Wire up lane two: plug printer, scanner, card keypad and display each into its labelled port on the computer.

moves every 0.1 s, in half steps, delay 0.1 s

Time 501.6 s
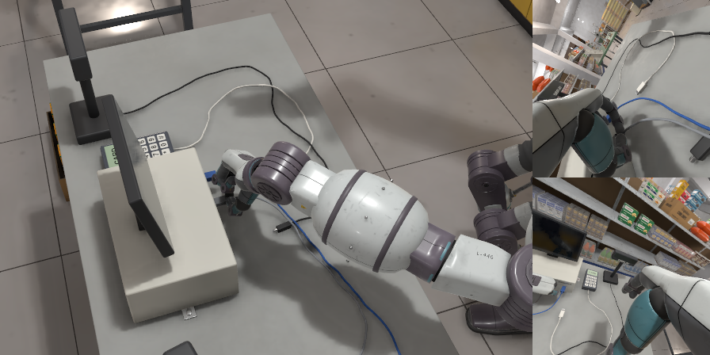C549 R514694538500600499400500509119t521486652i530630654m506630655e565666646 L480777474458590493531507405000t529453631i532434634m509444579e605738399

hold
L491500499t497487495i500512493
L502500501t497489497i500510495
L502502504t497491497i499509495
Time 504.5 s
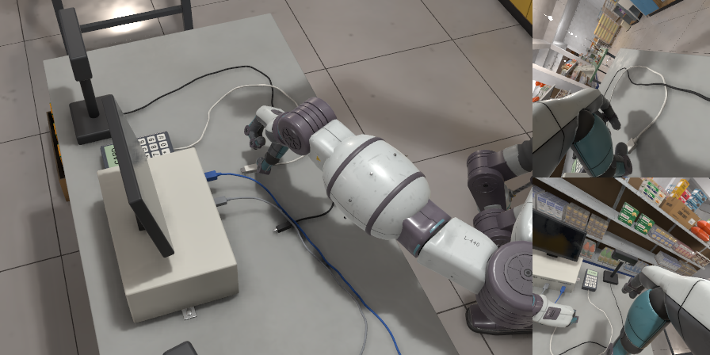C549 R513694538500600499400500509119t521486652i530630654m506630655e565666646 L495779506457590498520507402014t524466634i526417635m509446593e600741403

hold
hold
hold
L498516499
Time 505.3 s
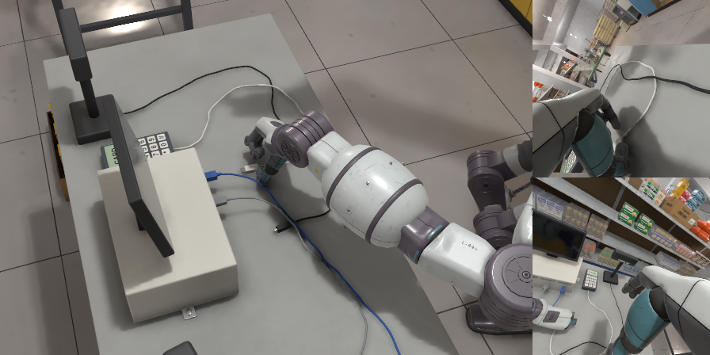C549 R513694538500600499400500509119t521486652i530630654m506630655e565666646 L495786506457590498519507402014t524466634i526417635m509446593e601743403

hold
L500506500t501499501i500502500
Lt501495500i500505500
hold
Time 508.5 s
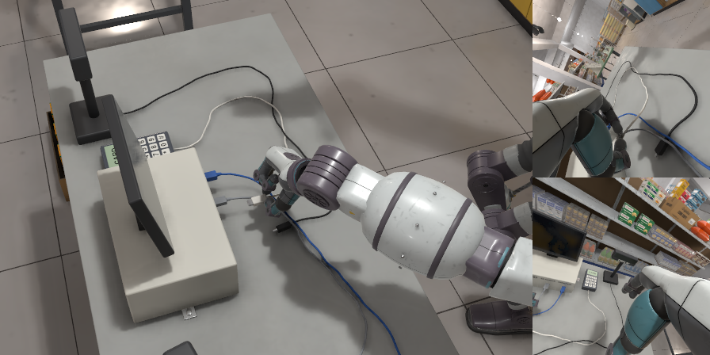C549 R514694538500600499400500509119t521486652i530630654m506630655e565666646 L500769468455589499522510403003t524460633i527427635m509444579e625726390

L468530463500498500500
L463532481i501506497
L463526488
L468516491
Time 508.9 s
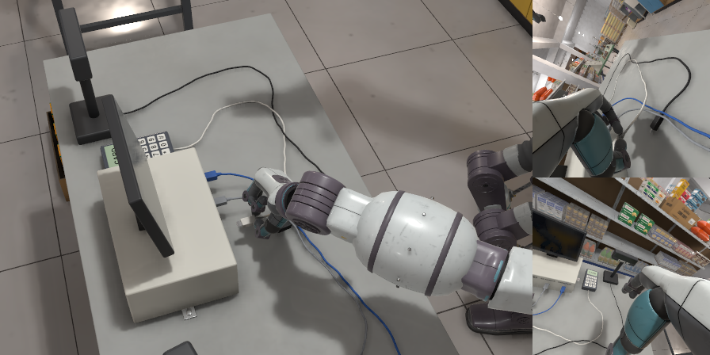C549 R513694538500600499400500509119t521486652i530630654m506630655e565666646 L493774461455589499523511403003t524460633i527428636m509444579e624728390

L474506492
L485500494
L494500499500500500500
L500500500
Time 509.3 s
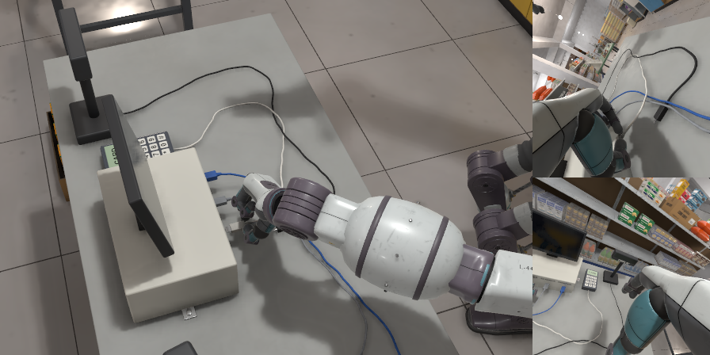C549 R513694538500600500400500509119t521486652i530630654m506630655e565666646 L489776459455589499523511403003t524460634i527428636m509444579e620731392

hold
L500500500
L494500499497502498500
L489498496493504496500
L487498495
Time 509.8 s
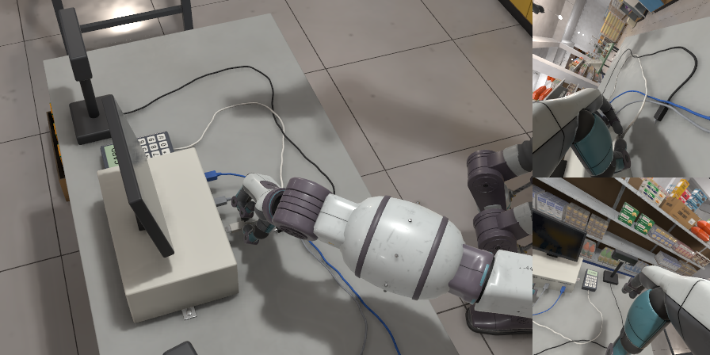C549 R513694538500600499400500509119t521486652i530630654m506630655e565666646 L489776459456590499523510403003t524460634i527428636m509444579e619731392

L489498496
L490500497
L492500498
Lt500493497
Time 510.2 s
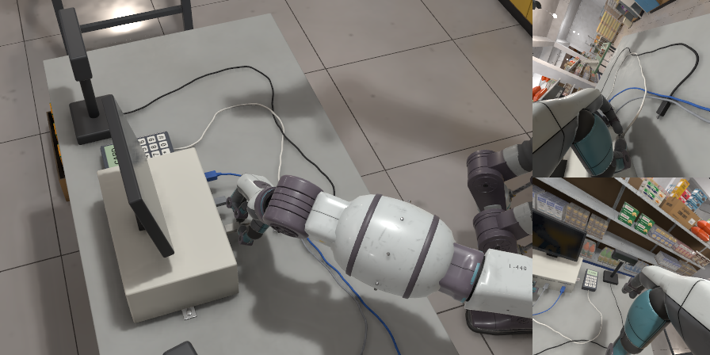C549 R513694538500600499400500509119t521486652i530630654m506630655e565666646 L487776458457590497522507403003t525460634i527428635m509444579e616732393

L495502497t500491497i501507497
Lt500490496i501508496e497496501
Lt500489495i501509495
L497500498t500488495i501510495
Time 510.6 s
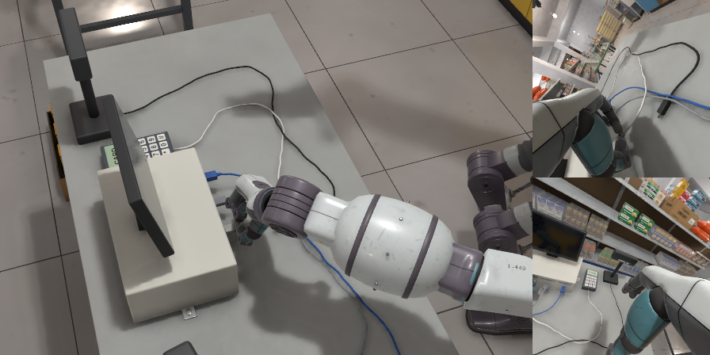C549 R514694538500600499400500509119t521486652i530630654m506630655e565666646 L486776458457590497522507403003t525460634i527428636m509444579e616732394

L496500500497500501500t500486493i502513493
L494500499494500499500t501483492i503515492
L491500499489500496500i503516491
L488500497
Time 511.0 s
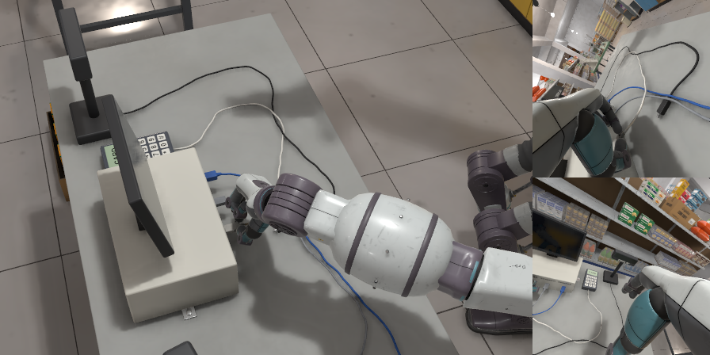C549 R514694538500600499400500509119t521486652i530630654m506630655e565666646 L486776458457590495522505402003t525460634i527428635m509444579e616732394

L486500496
L485502494
L483502493
L479502492
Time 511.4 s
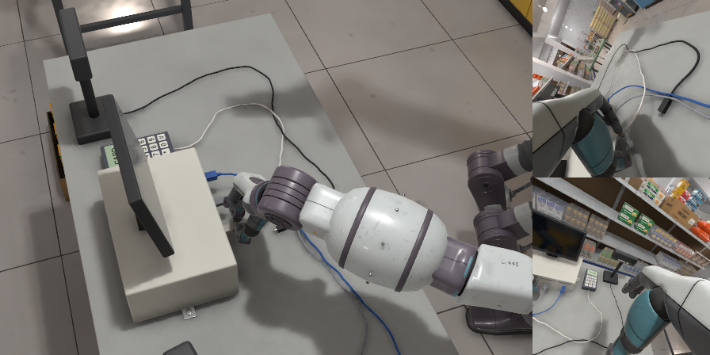C549 R514694538500600499400500509119t521486652i530630654m506630655e565666646 L485775458459591492521501402003t526460634i527428635m509444579e613733395

L479502492
hold
hold
hold
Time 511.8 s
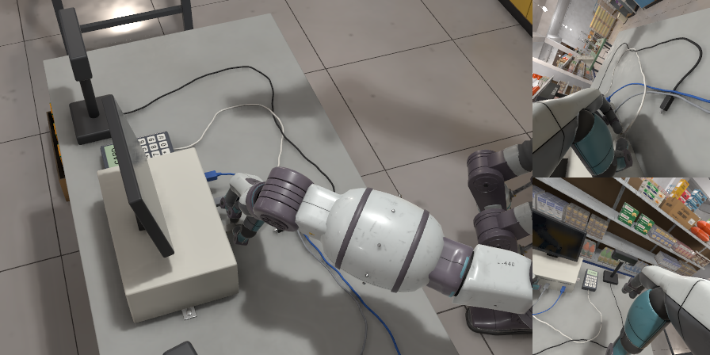C549 R514694538500600499400500509119t521486652i530630654m506630655e565666646 L484775457459591492521501402003t527460634i527428635m509444579e612733395

hold
L497502498t499485493i503513493
L504502500t498487494i502512494
L505502503500500500500t498488494i501511495
Lt499491496i500508496
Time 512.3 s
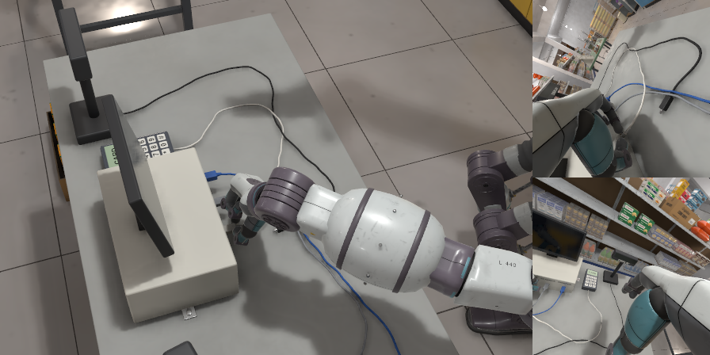C549 R513694538500600499400500509119t521486652i530630654m506630655e565666646 L484775457458591492522501402003t526460634i528428635m509444579e613733395

Lt501497499i501503499
Lt502500500i501500500
Lt502501500i501499500
Lt501501500
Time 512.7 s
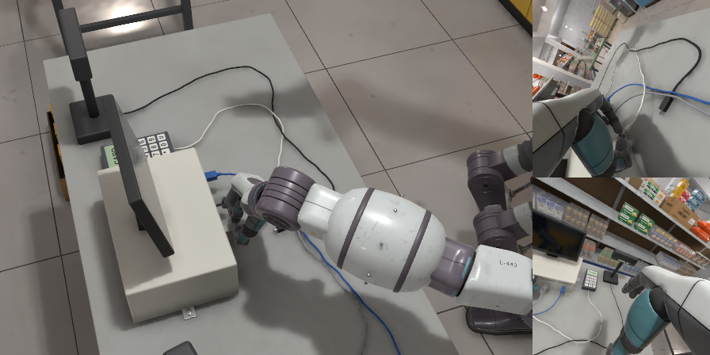C549 R513694538500600499400500509119t521486652i530630654m506630655e565666646 L485775458458591492522501402004t526460634i528428636m509444579e613733395

Lt500501500i500498500
Lt500503500i500496500
Lt500505500i500496500
hold
Lt499501500i499497500m500501506
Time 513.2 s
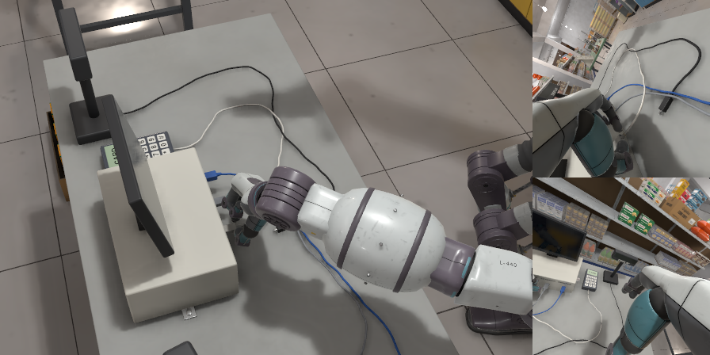C549 R513694538500600499400500509119t521486652i530630654m506630655e565666646 L485775458458591492522501402010t527465634i528423635m509444579e613733395

Lt499498500m500502509
Lt498497499m500502509
Li499499500m500500507
Li499500500m500499505
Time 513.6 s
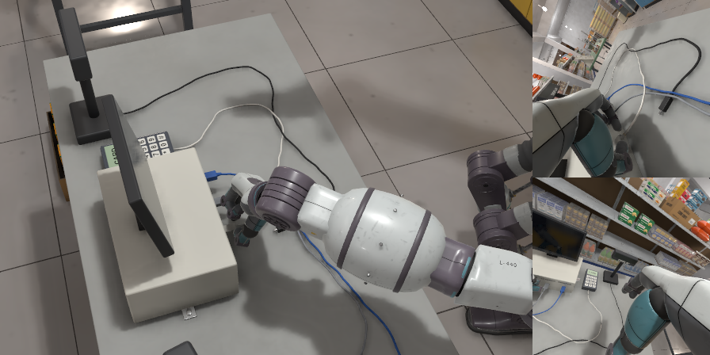C549 R513694538500600499400500509119t521486652i530630654m506630655e565666646 L485775458458591492522501402009t525463634i527421636m509447588e613733395

hold
L503498499m500500502
L516488505
L529476510t500501500i500499500
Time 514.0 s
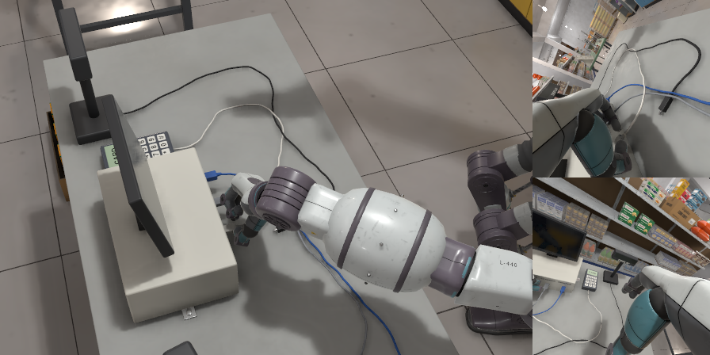C549 R513694538500600499400500509119t521486652i530630654m506630655e565666646 L485775458458591492522501402009t525463633i526421635m509446592e613733395

L540462514499498502500
L548458514501494503500
L555476516501484505500
L562500517504474509500
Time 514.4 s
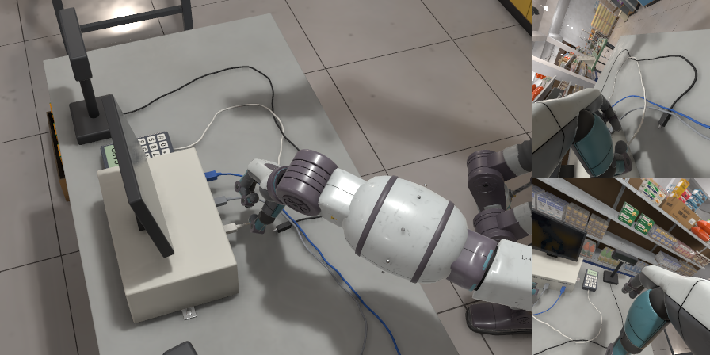C549 R513694538500600499400500509119t521486652i530630654m506630655e565666646 L493768460457590491525502403010t525464633i526420636m509446592e619729392

L561518519505468512500
L553524519505470512500
L539540516
L525552510502494504500
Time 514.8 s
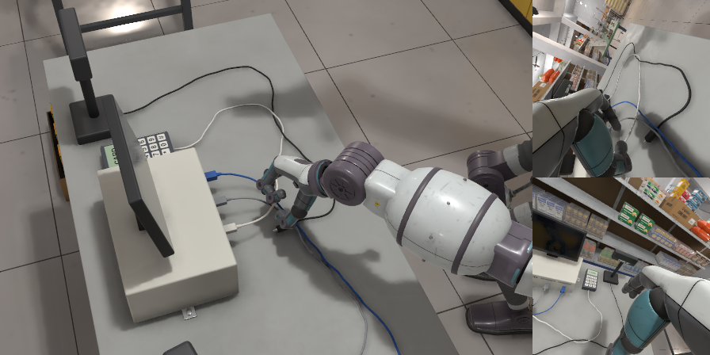C549 R514694538500600499400500509119t521486652i530630654m506630655e565666646 L505771464453587483544506410010t525464633i526420636m509446592e633721387

L510554503
L502542501
L500524500
L500508500
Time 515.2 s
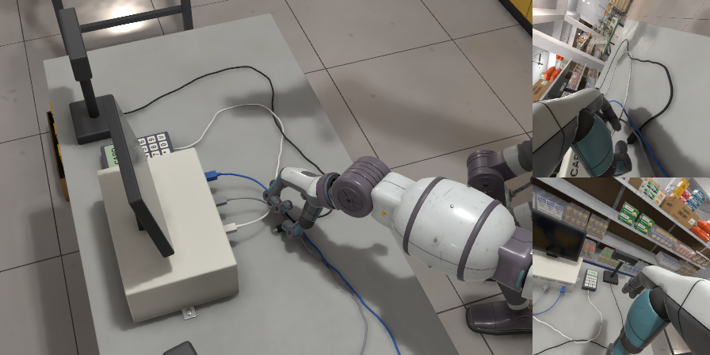C549 R513694538500600499400500509119t521486652i530630654m506630655e565666646 L507781464453586483545507411010t525464633i526420636m509446592e635720387

hold
hold
L498514499500502500500
L497526501
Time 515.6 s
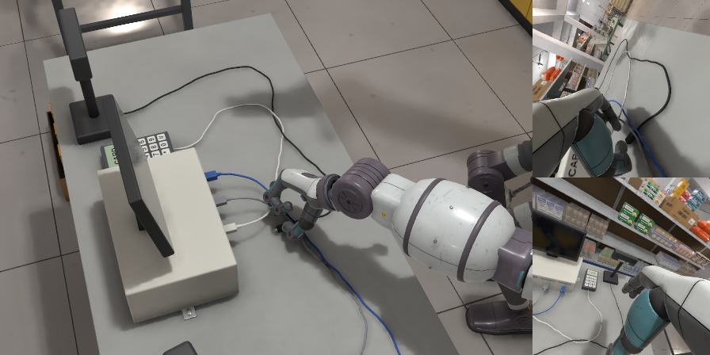C549 R513694538500600499400500509119t521486652i530630654m506630655e565666646 L507781465453586483545507411010t525464633i526420636m509446592e635721387

L502528501
L505520503
L513510505
L517506510
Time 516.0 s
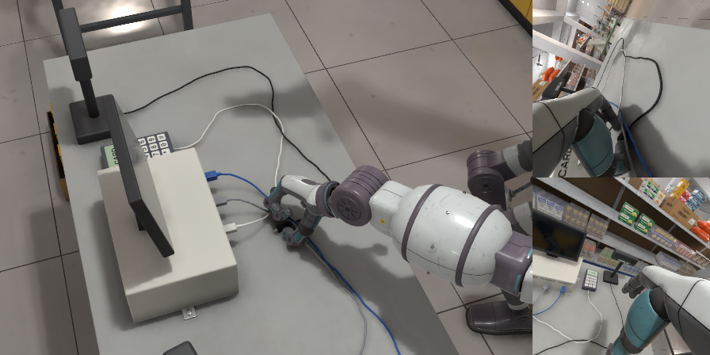C549 R513694538500600499400500509119t521486652i530630654m506630655e565666646 L507786465453586484544507411010t525464633i526420636m509446592e635721387

L516506509
L510508503
L506508501i500501499
Lt500501501
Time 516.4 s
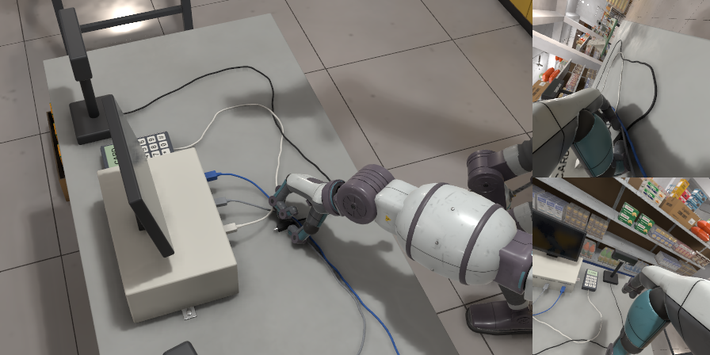C549 R513694538500600499400500509119t521486652i530630654m506630655e565666646 L509787466452586483544507411010t524463633i526419636m509446592e636721387

hold
Lt501500501i500502500
Lt501496501i501505500
hold
Li501505500
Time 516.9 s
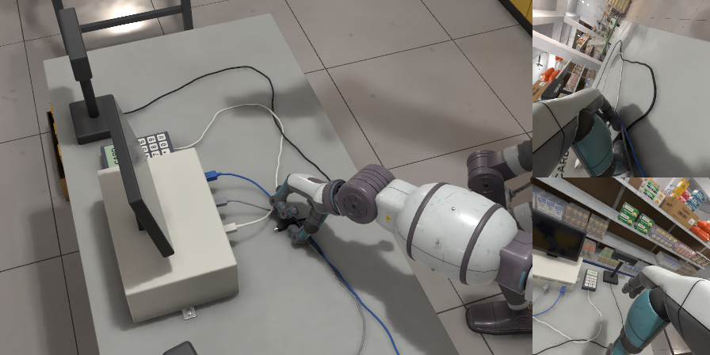C549 R513694538500600499400500509119t521486652i530630654m506630655e565666646 L510787466452586484544507411008t523462633i526421636m509446592e636721387

Lt501498500i501505500
Li501505500
Lt501498500i501506500
Lt500497500
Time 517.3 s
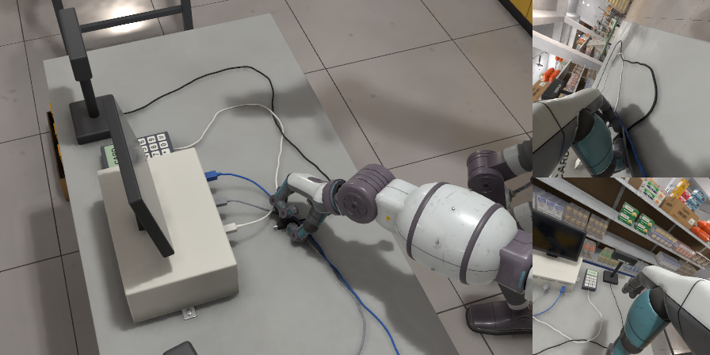C549 R513694538500600499400500509119t521486652i530630654m506630655e565666646 L510787467452586484544508411003t524459633i527424636m509446592e636720387

Lt500497500i501506500
Lt500496500i501506500
Lt500499499i500503499
Lt501494497i501507496m500500497
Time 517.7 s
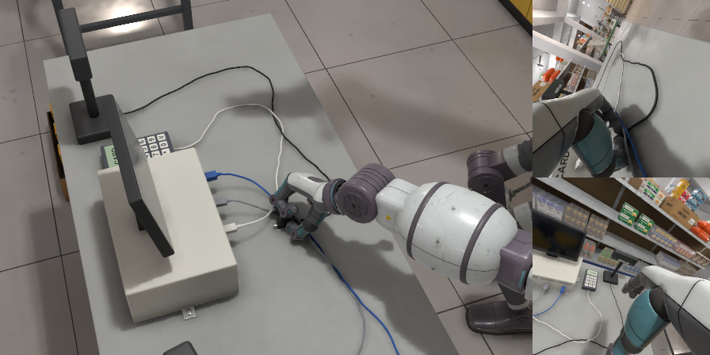C549 R514694538500600499400500509119t521486652i530630654m506630655e565666646 L510786467452586484544508411000t524457634i527427637m509446592e636720387

Lt501490495i502512494m500501496
Lt501489495i502512494
Lm500500496
Lm500500496
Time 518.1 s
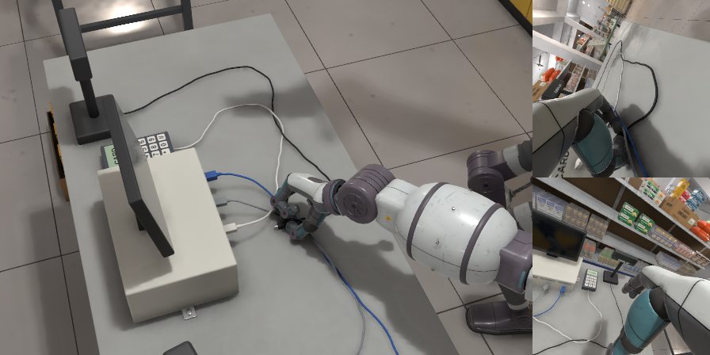C549 R513694538500600499400500509119t521486652i530630654m506630655e565666646 L510787467452586484544508411000t524455632i527428635m509447589e636720387

Lm500500496
Lm500500496
hold
Lm500500496
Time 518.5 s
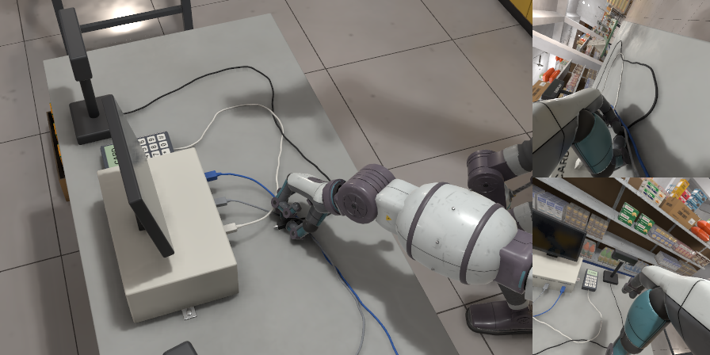C549 R513694538500600499400500509119t521486652i530630654m506630655e565666646 L510787467452586484544508411000t524455632i527428635m509446583e636721387

L500506496
L498494487
L496478479498502499500m500498498
L493466473t501492496i502510495
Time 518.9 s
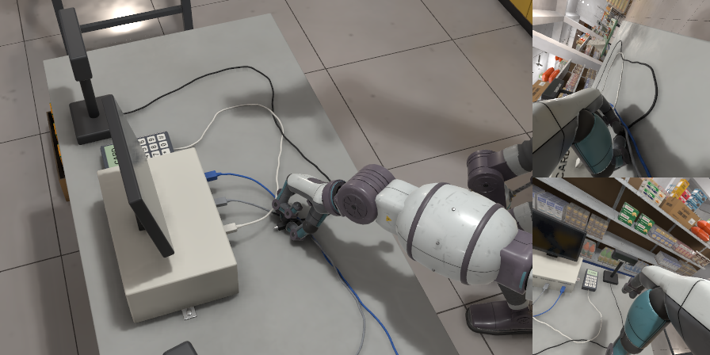C549 R513694538500600499400500509119t521486652i530630654m506630655e565666646 L510786465453587484544507411000t524455633i527428636m509446580e636720387

L490464469t500495498i501507497
L485470459499502502500t500497498i501506497m500499499
L479476449499506502500
L476478442499506502500
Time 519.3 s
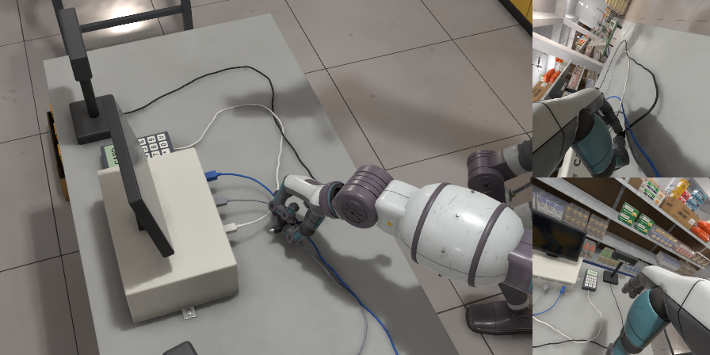C549 R513694538500600499400500509119t521486652i530630654m506630655e565666646 L507779458452586484542507410000t524456633i527428636m509444578e638717386

L476480442499506502500
L473484447499504502500
L469490454499504502500
L465498464t501495499
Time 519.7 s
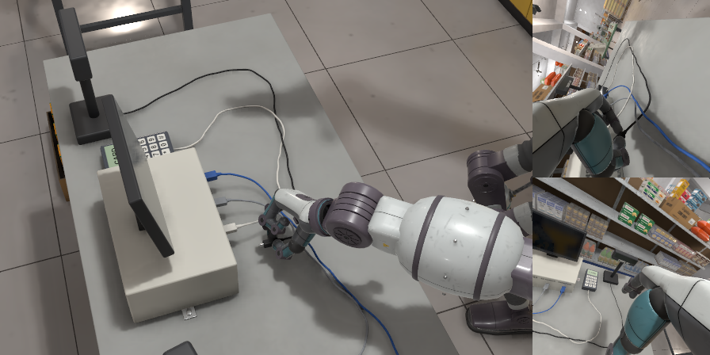C549 R513694538500600499400500509119t521486652i530630654m506630655e565666646 L502775447450585486539507408000t524456632i527428636m509444578e640716386

L463504472497500501500
L464504482
L469502489
L482500494
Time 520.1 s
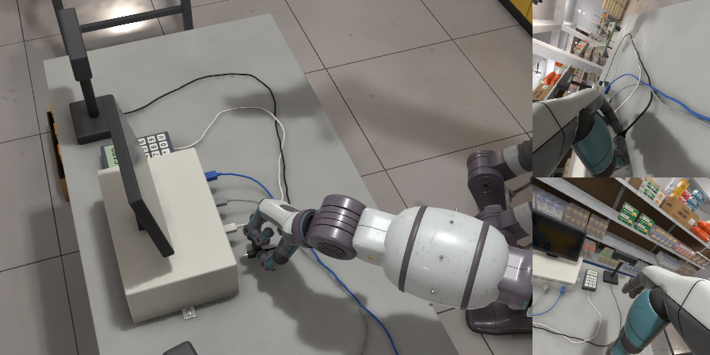C549 R513694538500600500400500509119t521486652i530630654m506630655e565666646 L495776442450585485538506408000t525456633i527428636m509444578e635720387

hold
hold
hold
hold
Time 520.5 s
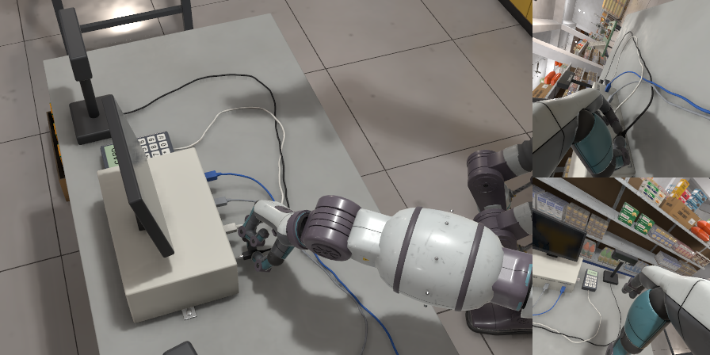C549 R513694538500600499400500509119t521486652i530630654m506630655e565666646 L493776441449585485538506408000t525456633i527428636m509444578e633721387

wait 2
L495498497507502495500
L490498494514502492500e487502502
L486498492513502494500t500495498e484506504
L487498495e489506503
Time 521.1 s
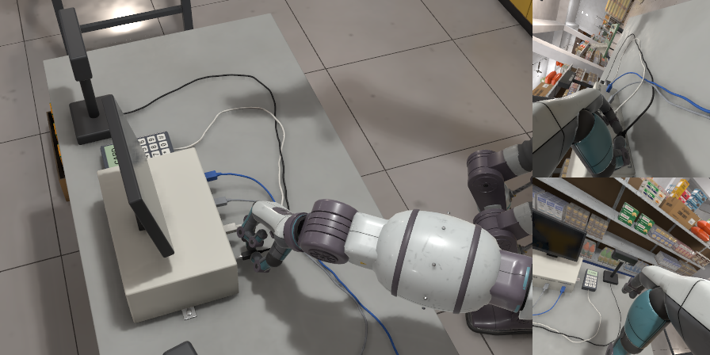C549 R513694538500600499400500509119t521486652i530630654m506630655e565666646 L492776441452587489538509408000t525456633i527428636m509444578e632722388

L492502498504500498500e492506502
L492500498i501506498
L492500498500500500500
L492500498
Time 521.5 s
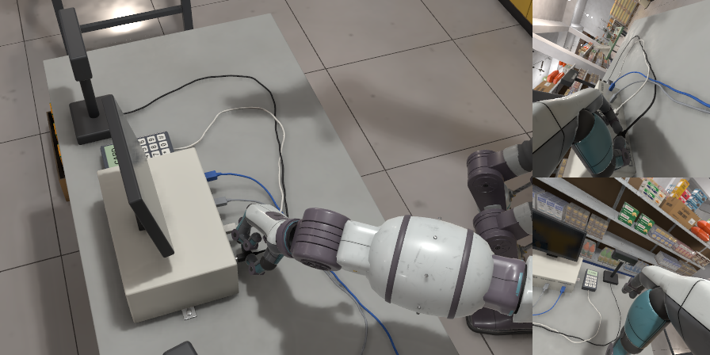C549 R513694538500600499400500509119t521486652i530630654m506630655e565666646 L490776440453588492538512408000t524456633i527428636m509444578e630723388

Li501506497
Lt500494497i501507496
L497500498t500493497i501508496
Lt501492496i502509495
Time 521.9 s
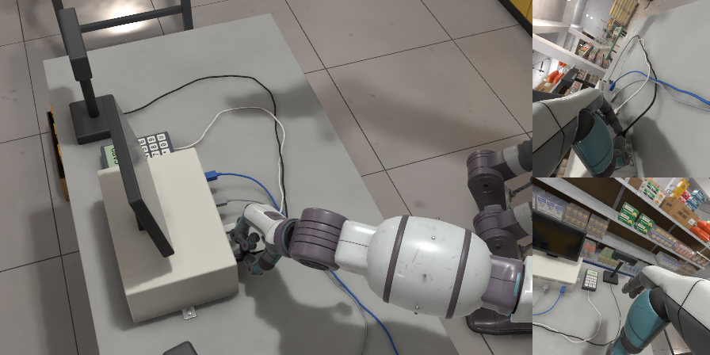C549 R514694538500600499400500509119t521486652i530630654m506630655e565666646 L490776440453588492537512408000t525456633i527428636m509444578e630723388

Lt501489495i502512494m500500501
L492500498t501485492i503516491
L487500495t501484492
L483500493
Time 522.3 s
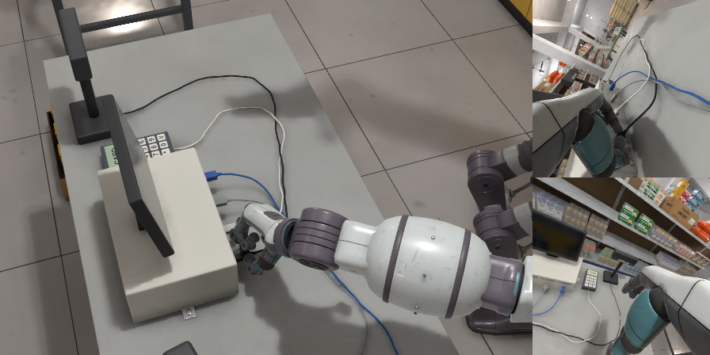C549 R514694538500600499400500509119t521486652i530630654m506630655e565666646 L489776440453588492537512408000t525456632i527429636m509444579e629723388

L482502492
L481502493
L481504493
L483504493
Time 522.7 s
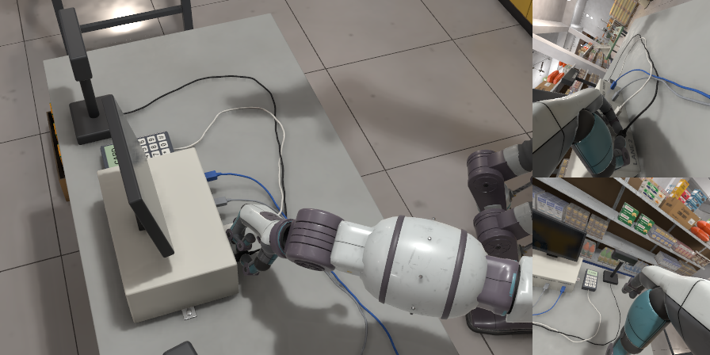C549 R514694538500600499400500509119t521486652i530630654m506630655e565666646 L488775440453588492537512408000t525456632i527429636m509444579e628725389

hold
hold
hold
L494502499t501488494i502512493
L501502503499500497500t501496498i501504498
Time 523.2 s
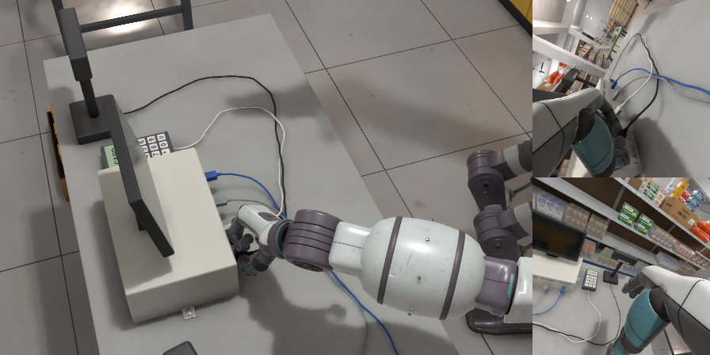C549 R514694538500600499400500509119t521486652i530630654m506630655e565666646 L487775439452588492537512408000t525456633i527429636m509444579e627725389

L516508509498506492500t500501500i501500500
L528514512495514485500i500499500
L526510511495512488500i500499500
Lt501501500i500499500
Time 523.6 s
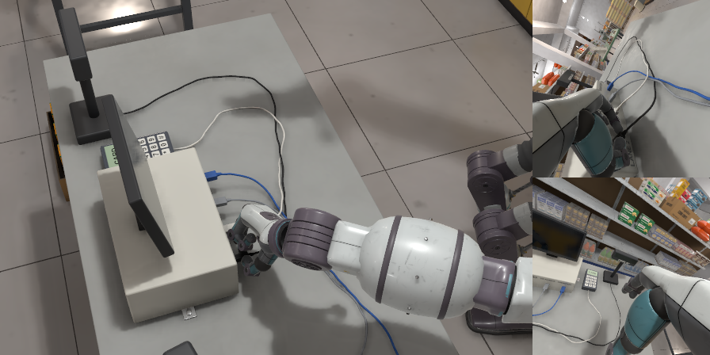C549 R513695538500600500400500509119t521486652i530630654m506630655e565666646 L489777441456589493533508406001t524457633i528428636m509444579e627725389

Lt501503500i500497500
L500500500501500498500
Lt500502500i499496499m500501506
Lt499497500i500503499m500502514
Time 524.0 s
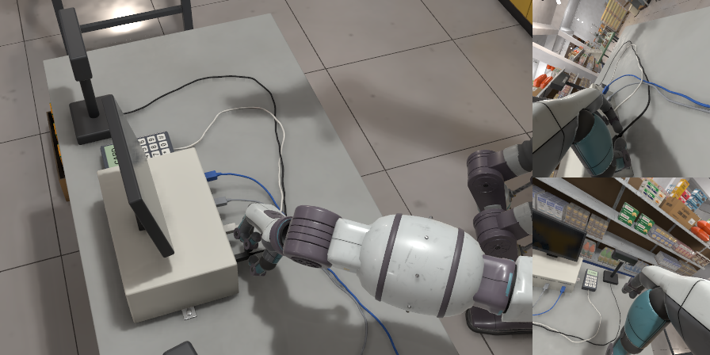C549 R513694538500600499400500509119t521486652i530630654m506630655e565666646 L491777441458590493531507405004t525459633i527425636m509444579e627725389

Lt499494501i500505500
L500500500t499494500
Lt500499500i500505500
Li500501499
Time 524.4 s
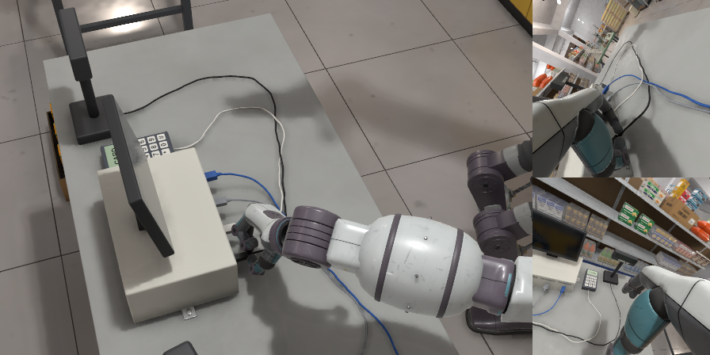C549 R513694538500600499400500509119t521486652i530630654m506630655e565666646 L491777441458591493531507405000t524456634i527428636m509446593e627725389

Lt501497498i501504498m500500498
Lt501492496i501507496m500501496
Lt501489495i502510495
Lm500500496
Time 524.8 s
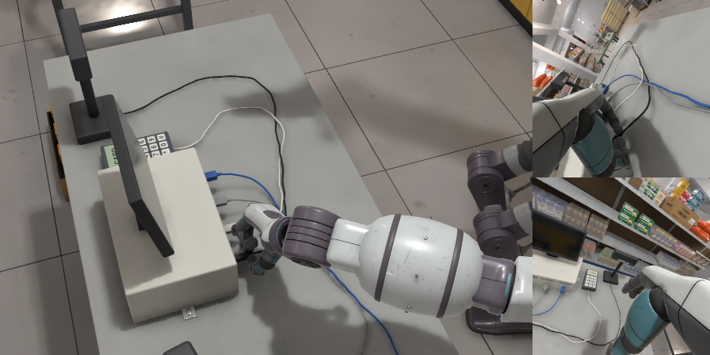C549 R513694538500600499400500509119t521486652i530630654m506630655e565666646 L491777441458591493531507405000t524457633i527429635m509446591e627725389

Li502509495m500500496
Lt501493497i501506497m500500496
Lt500495498i500505498m500500496
Lm500500496
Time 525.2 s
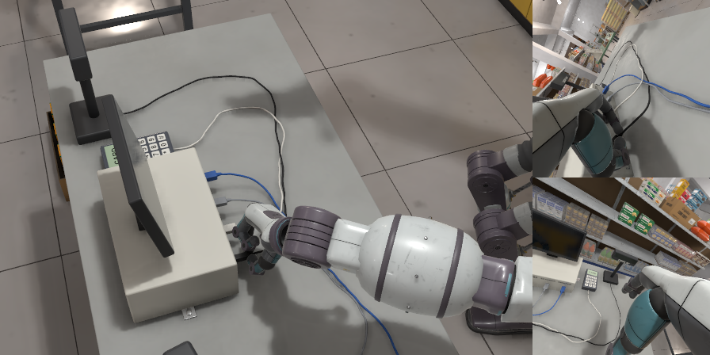C549 R513694538500600499400500509119t521486652i530630654m506630655e565666646 L491777441458591493531507405000t524456633i527429636m509446586e627725389

Lt501494497i501506497m500500496
L497500498t501492496i501507496m500500497
L492500498m500499497
L489500496t501490496i502509496
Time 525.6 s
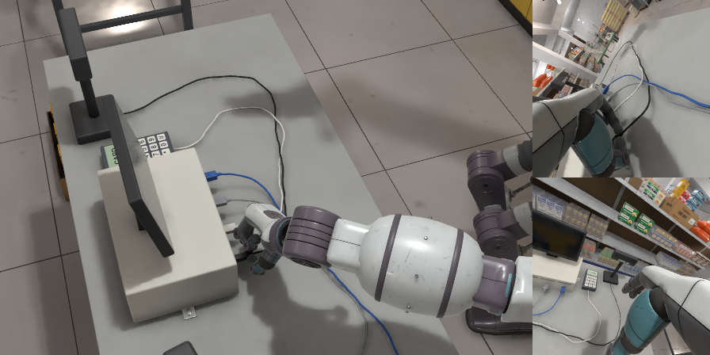C549 R513694538500600499400500509119t521486652i530630654m506630655e565666646 L491777441458591493531507405000t524456633i527429636m509446581e627725389

L487500495t500489495i502510494m500498498
L487500495t500487494i502512493
L485500494t500486493i502513492
Lt501484492i503515491
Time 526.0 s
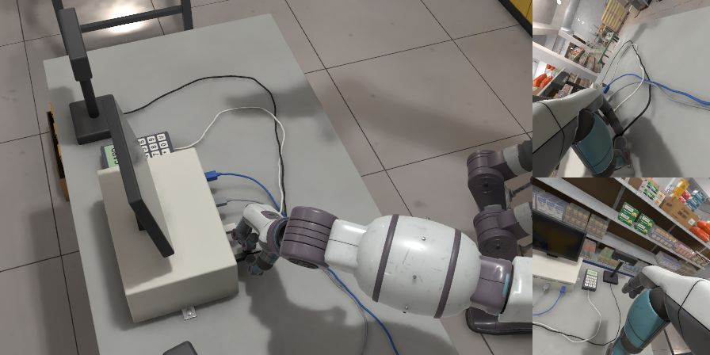C549 R514694538500600499400500509119t521486652i530630654m506630655e565666646 L490777441458591493531507405000t525456633i527429636m509444579e626726390

Lt501483492i504516491
hold
hold
L497502498t500485493i503514492
L503502499t500487494i503512493
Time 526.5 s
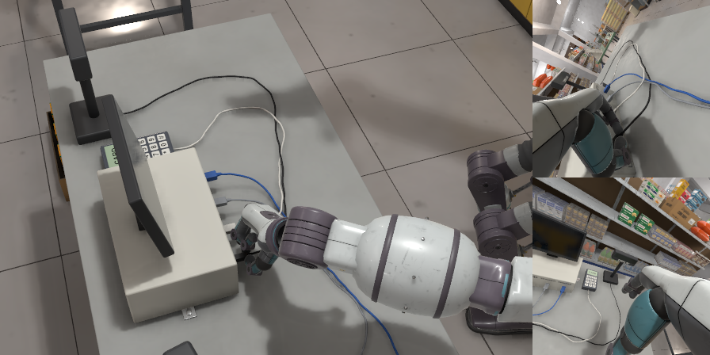C549 R514694538500600499400500509119t521486652i530630654m506630655e565666646 L490777441458591493531507405000t526456633i527429636m509444578e625726390

L503502502t499488495i502511494
L503502502t499492496i501508496
Lt501497499i500503499
Lt501500500i500500499
